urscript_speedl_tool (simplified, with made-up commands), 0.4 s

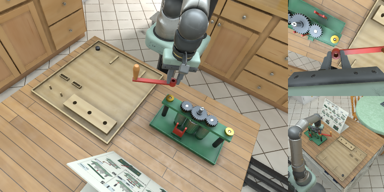R 159 507 443, 0 100 0, -100 0 5, 23. Base. Camera 718, 8 81 58, 99 -10 0

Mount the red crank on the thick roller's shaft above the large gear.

speedl(in_tool([0.125, -0.146, -0.047, 0.01, 0.00, -0.69]), a=5)
rq_move(255)
set_base([0.000, 0.000, 0.000])
